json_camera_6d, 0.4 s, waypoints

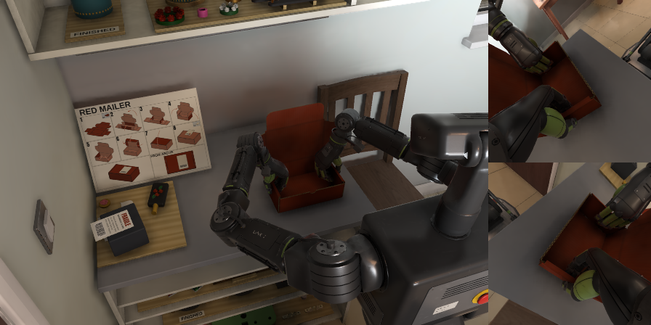R 310 48 1397, 37 63 68, -89 46 5, 5, tips 15 37 123, 21 57 123, 4 58 125, -13 58 119, -28 56 109. L 97 95 1351, -13 77 62, -95 9 -31, 4, tips 15 -38 123, 20 -56 124, 4 -57 124, -12 -58 120, -27 -56 109. Base. Camera 1794, -3 -75 -66
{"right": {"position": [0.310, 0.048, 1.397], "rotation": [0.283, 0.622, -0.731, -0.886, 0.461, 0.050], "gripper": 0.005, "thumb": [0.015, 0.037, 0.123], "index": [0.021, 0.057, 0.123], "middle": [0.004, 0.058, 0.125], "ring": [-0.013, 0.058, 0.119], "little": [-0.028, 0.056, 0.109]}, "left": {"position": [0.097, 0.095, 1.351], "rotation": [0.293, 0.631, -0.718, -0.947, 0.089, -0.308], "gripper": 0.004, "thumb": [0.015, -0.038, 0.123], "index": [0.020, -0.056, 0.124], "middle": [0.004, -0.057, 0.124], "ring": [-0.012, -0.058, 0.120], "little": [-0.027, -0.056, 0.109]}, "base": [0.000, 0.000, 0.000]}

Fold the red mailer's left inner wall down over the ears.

{"right": {"position": [0.310, 0.049, 1.398], "rotation": [0.283, 0.620, -0.732, -0.881, 0.469, 0.057], "gripper": 0.010, "thumb": [0.015, 0.034, 0.123], "index": [0.021, 0.060, 0.124], "middle": [0.004, 0.061, 0.124], "ring": [-0.013, 0.061, 0.119], "little": [-0.027, 0.059, 0.109]}, "left": {"position": [0.097, 0.096, 1.353], "rotation": [0.294, 0.630, -0.718, -0.946, 0.087, -0.312], "gripper": 0.008, "thumb": [0.015, -0.034, 0.123], "index": [0.020, -0.060, 0.124], "middle": [0.004, -0.060, 0.124], "ring": [-0.012, -0.062, 0.120], "little": [-0.027, -0.059, 0.109]}, "base": [0.000, 0.000, 0.000]}
